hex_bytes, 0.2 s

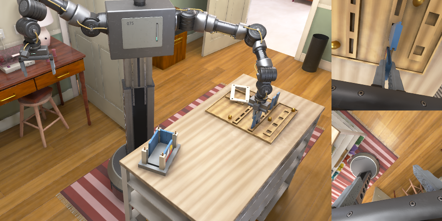R -550 696 1172, 0 100 0, -98 0 -22, 110. L 548 1049 1328, -1 100 0, 76 0 -65, 8. Base. Camera 1141, 2 61 79, 100 -3 0

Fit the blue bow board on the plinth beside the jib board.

8008008008008008000007FE801781800800800FF5800800800
